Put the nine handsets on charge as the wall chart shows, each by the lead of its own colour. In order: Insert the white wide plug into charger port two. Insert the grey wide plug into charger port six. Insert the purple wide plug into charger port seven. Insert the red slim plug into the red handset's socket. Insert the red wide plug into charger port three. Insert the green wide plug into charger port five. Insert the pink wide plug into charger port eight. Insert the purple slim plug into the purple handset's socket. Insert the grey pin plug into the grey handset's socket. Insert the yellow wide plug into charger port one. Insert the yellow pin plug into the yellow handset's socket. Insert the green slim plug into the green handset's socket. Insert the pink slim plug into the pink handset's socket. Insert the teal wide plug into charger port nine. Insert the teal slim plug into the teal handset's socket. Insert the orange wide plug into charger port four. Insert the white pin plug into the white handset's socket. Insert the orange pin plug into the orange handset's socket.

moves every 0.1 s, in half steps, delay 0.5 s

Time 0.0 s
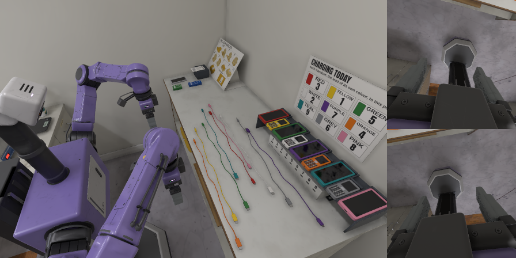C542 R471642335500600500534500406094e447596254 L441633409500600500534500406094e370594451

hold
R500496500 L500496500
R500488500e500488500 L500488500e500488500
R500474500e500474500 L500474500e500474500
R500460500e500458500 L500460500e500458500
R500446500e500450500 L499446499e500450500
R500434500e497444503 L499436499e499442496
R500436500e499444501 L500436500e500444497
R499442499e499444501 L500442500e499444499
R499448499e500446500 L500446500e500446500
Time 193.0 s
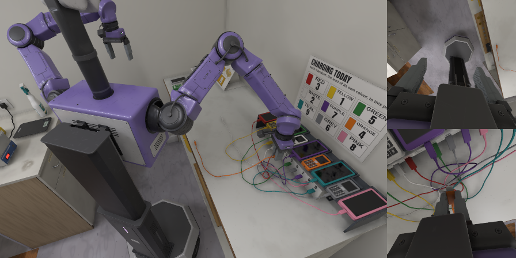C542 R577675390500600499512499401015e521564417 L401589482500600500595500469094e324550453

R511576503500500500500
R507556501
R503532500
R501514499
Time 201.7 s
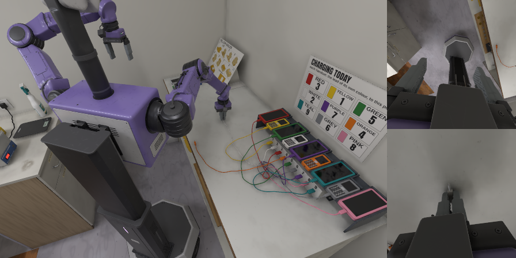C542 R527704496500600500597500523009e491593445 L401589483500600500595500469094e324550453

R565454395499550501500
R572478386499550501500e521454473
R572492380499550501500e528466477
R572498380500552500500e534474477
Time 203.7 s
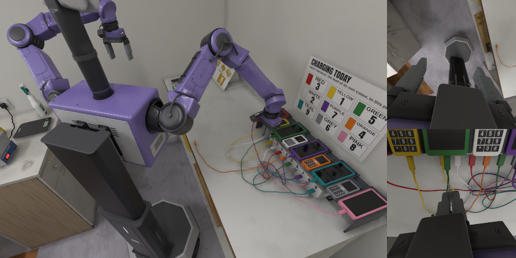C542 R574675419500600500544500410009e514561422 L401589482500600500595500469094e324550453

hold
R499500499
hold
hold
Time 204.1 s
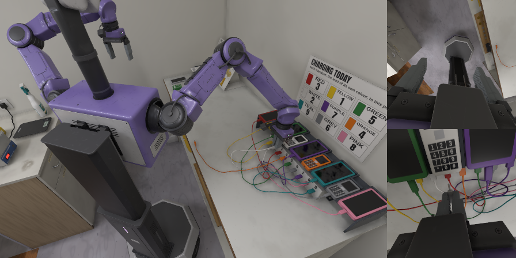C542 R584681409499600500531500405009e523568418 L401589482500600500595500469094e324550453

R506502503
R511502506
R514502506
R517500506
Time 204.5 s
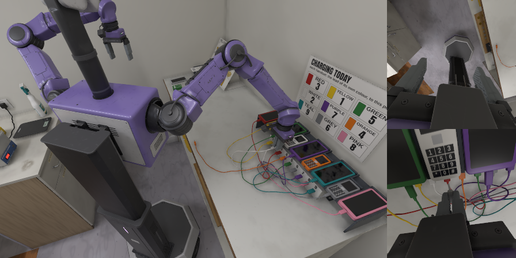C542 R584683409500600500531500405009e524570418 L401589482500600500595500469094e324550453

R518500507
R520498506
R517500506
hold
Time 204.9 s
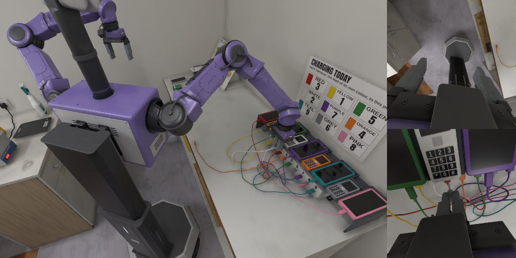C542 R585683409500600500531500405009e525570418 L401589482500600500595500469094e324550453

hold
hold
hold
R507502501
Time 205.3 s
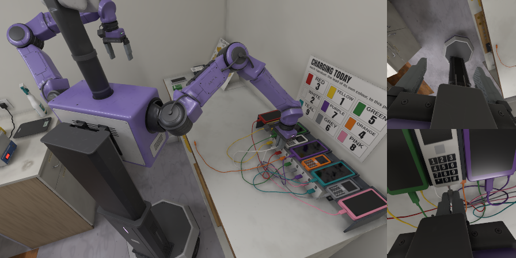C542 R587683410500600500531500405009e526572418 L401589482500600500595500469094e324550453

R513502504
R520502506
R524502507
R524502507
hold
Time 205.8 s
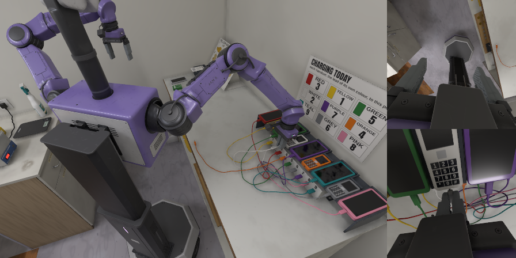C542 R589683410500600500531500405009e526572418 L401589482500600500595500469094e324550453

R510502501
R503502500
R501502499
hold
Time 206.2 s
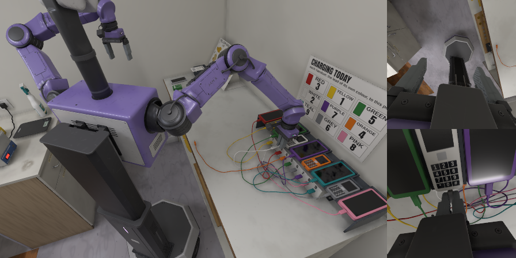C542 R589682410499600499531500405009e527574417 L400589482500600500595500469094e324550453

hold
hold
R501502499500500500510
R501502499500500500509
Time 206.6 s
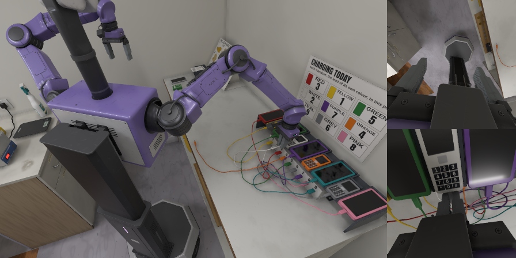C542 R590683411499600500531500405009e527574417 L401589482500600500595500469094e324550453

hold
R500500500
hold
R499498501
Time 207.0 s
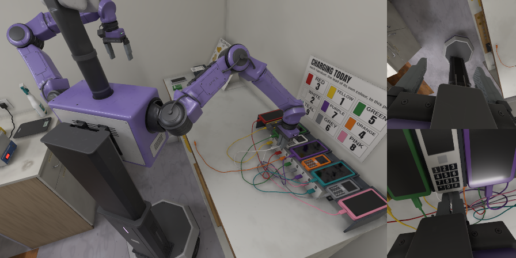C542 R590683411500600500531500405009e527573417 L401589482500600500595500469094e324550453

hold
hold
hold
R490482496
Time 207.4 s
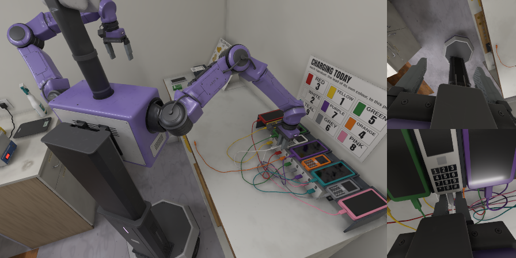C542 R591683411500600500531500405018e527573417 L401589482500600500595500469094e324550453

R476464493
R442454490500496500500e455444508
R408458493500490500518e438434514
R381474508500476500500
R368490527500464500500
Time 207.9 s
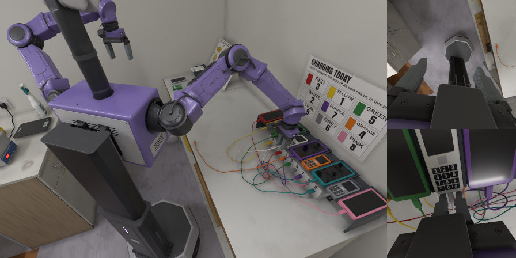C542 R590683411500600500531500405018e527573417 L401589482500600500595500469094e324550453

R363502541499456501500
R363508546499452501500e424456514
R364508548499450501500e425462513
R363508549499450501500e426466508
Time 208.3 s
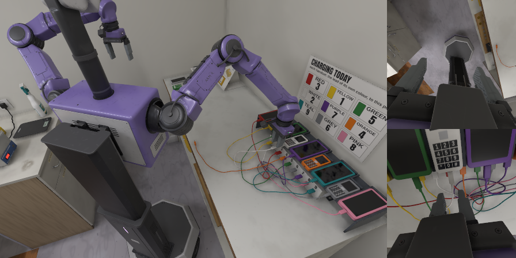C542 R580676409500600500534500406036e521565418 L401589482500600500595500469094e324550453

R363508549501450501500e428468504
R363508549501450501500e431472501
R364508548500450503500
R366508549499450501500
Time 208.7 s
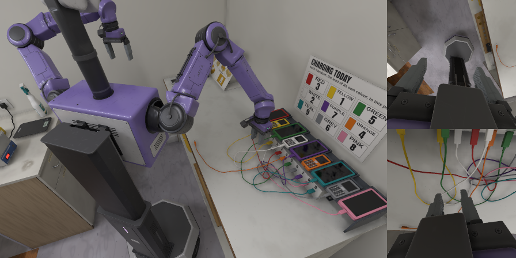C542 R558676416501600500556500417036e508555421 L401589482500600500595500469094e324550453

R366510549499450501500
R364510551501450501500
R363510549501450501500
R366514549501450501500
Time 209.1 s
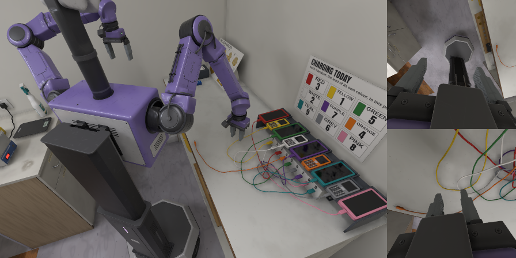C542 R535677425501600500577500437036e496550422 L401589482500600500595500469094e324550453

R368526546500450503500
R378542545500450503500
R400560538500450503500
R425574530501452501500
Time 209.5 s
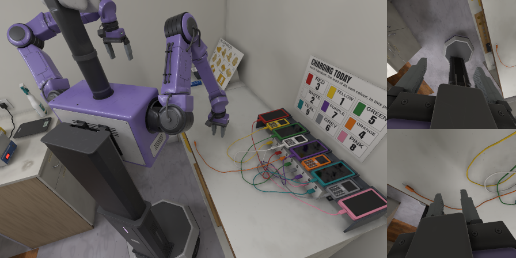C542 R513679433501600500592499462036e484547422 L401589483500600500595500469094e324550453

R455570520501460501500
R477556511501468501500
R493532504501480501500
hold
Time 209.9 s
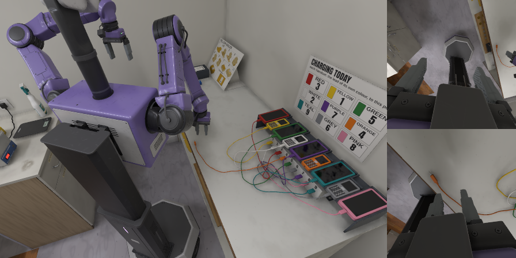C542 R492684441501600499599499490036e473548424 L401589482500600500595500469094e324550453

hold
hold
hold
hold
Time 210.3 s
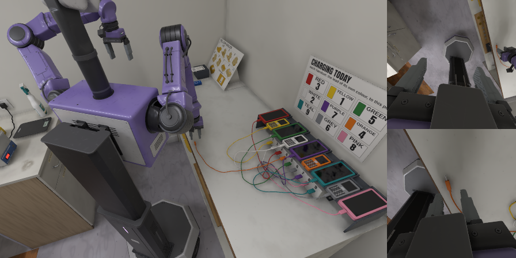C542 R484695444501600499599499513036e475556432 L401589483500600500595500469094e324550453

R497514500500498500483
R494530500500496500500
R492548500500494500500
R492554500
R494550500
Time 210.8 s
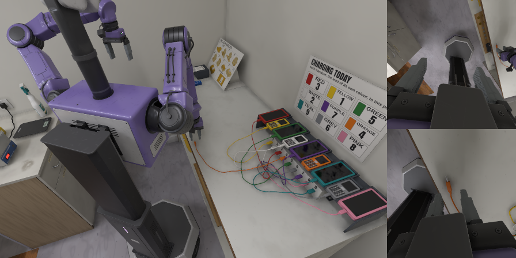C542 R484696444500600500599500515036e478558433 L401589482500600500595500469094e324550453

R497538500
R500522500
hold
hold
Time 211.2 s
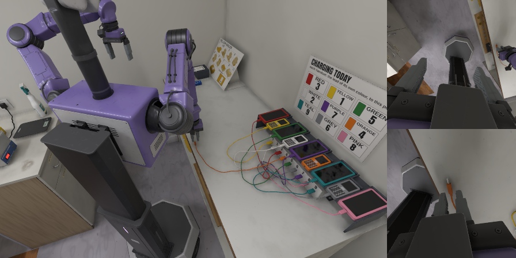C542 R483700444500600500598500517019e480561435 L401589482500600500595500469094e324550453

hold
hold
R500500500500500500481
hold
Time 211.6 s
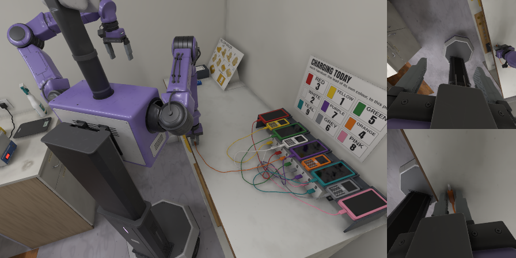C542 R482707444500600500598500518019e484568439 L401589483500600500595500469094e324550453

hold
hold
hold
hold
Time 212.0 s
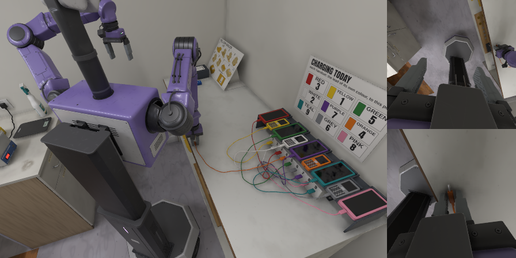C542 R482707444500600500598500518013e484569439 L401589482500600500595500469094e324550453

R500478500
R500452500
R500414500500504500500
R501388499500508500500
R514372492500516500500
R533372482499522501500e445400405
R565394469499530501500e492420415
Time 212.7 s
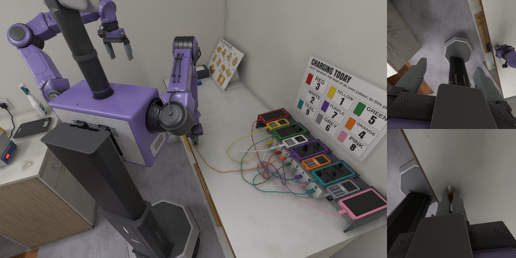C542 R483706444500600500598500518009e484568439 L401589483500600500595500469094e324550453

R593424455499538501500
R616458444497544500500
R626482437497548500500
R627494429499550499500
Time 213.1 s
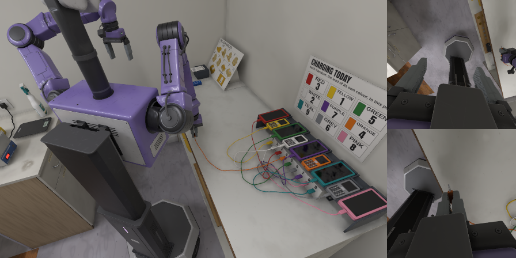C542 R483687444501600501599499513009e473553429 L401589483500600500595500469094e324550453

R625500421499550499500
R622500415499550499500
R618502411499550499500
R618502408499550499500e572510476
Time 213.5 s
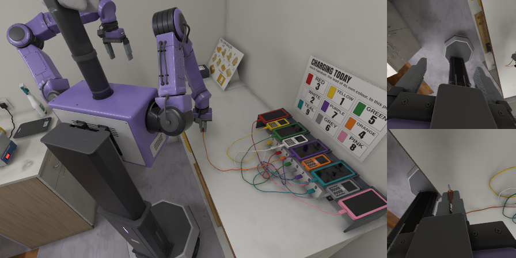C542 R499675437500600501600500491009e476542417 L401589482500600500595500469094e324550453

R618502408499550499500e568514477
R620500411499550499500e565518480
R620500414497550497500e566522482
R622500415497550497500e565526486
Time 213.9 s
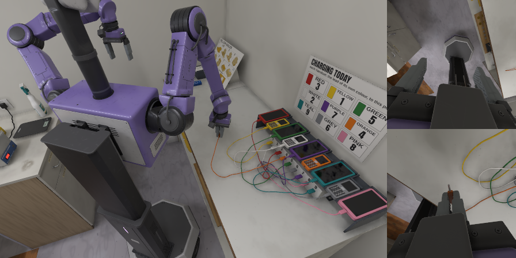C542 R519674424499600501593501464009e491541412 L401589483500600500595500469094e324550453

R623502417499550499500e566532487
R625500418499550499500e566538487
R626500420499550499500e565542486
R626500420499548499500e565546483
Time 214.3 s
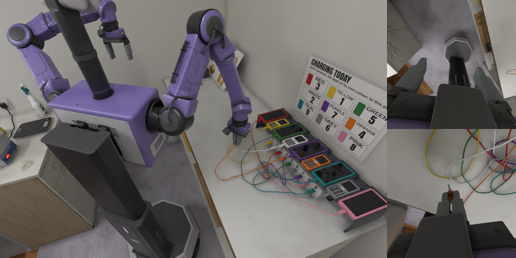C542 R538674410499600501579501439009e503542408 L401589482500600500595500469094e324550453

R625500421499542499500
R622502421499534499500
R619508427499528499500
R609524439499520499500
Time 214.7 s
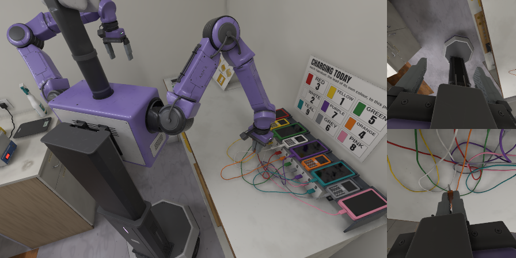C542 R558674396499600501558501419009e514547405 L401589482500600500595500469094e324550453

R592538456
R567544476500506497500
R541540490
R520526500
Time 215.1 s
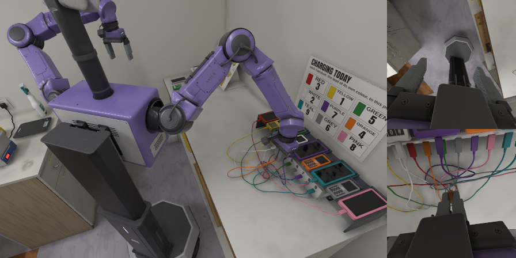C542 R579675383499600500538500407009e525555401 L401589482500600500595500469094e324550453

hold
R501502501
hold
hold
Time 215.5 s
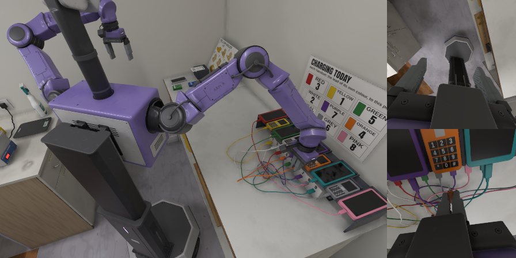C542 R594681376499600500531500405009e536566396 L401589482500600500595500469094e324550453

hold
R506500503
R511502506
R514502506
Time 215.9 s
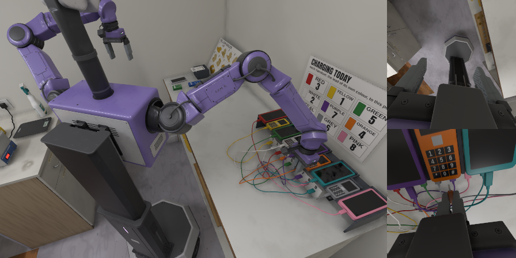C542 R595683376500600500530500405009e538569394 L401589482500600500595500469094e324550453

R516500507
R517500506
R520500506
hold
hold
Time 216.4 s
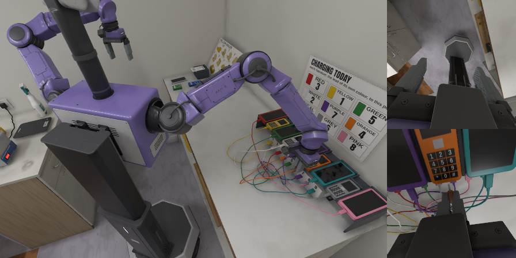C542 R596683376500600500530500405009e538570394 L401589482500600500595500469094e324550453

hold
hold
hold
R508500503
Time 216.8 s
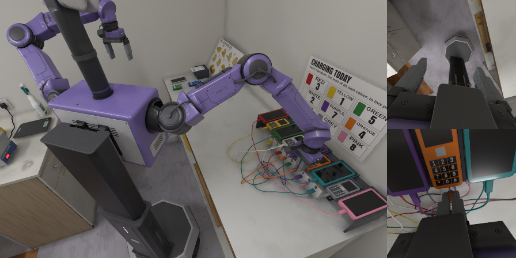C542 R599683377500600500531500405009e539572394 L401589482500600500595500469094e324550453

R513500504
R520502506
R525502509
hold
hold
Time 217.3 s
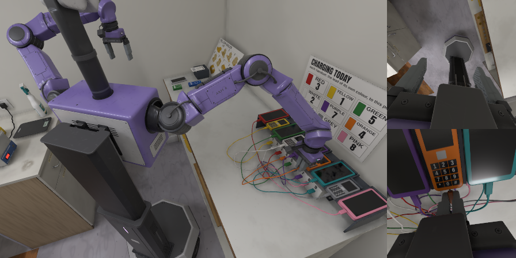C542 R599683377500600500531500405009e539572394 L401589482500600500595500469094e324550453

R508502503
R503502500
hold
hold
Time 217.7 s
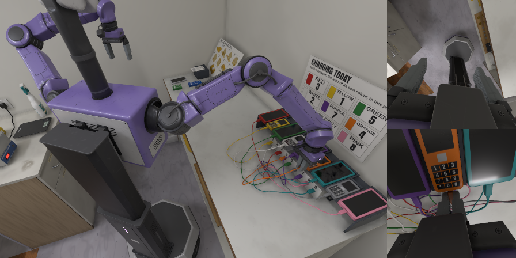C542 R601683378499600500531500405009e540574394 L400589482500600500595500469094e324550453

hold
hold
R501500501500500500510
R501500501500500500509
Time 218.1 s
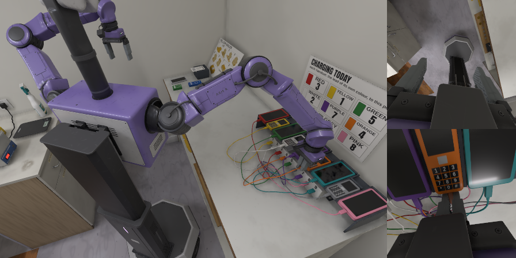C542 R601683378500600500531500405009e540574394 L401589482500600500595500469094e324550453

hold
hold
R499500499
hold
hold
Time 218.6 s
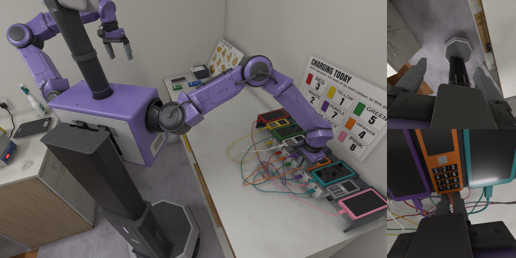C542 R601683378500600500530500405019e540573394 L401589482500600500595500469094e324550453

hold
R493482499
R482462493e482468513
R458440483
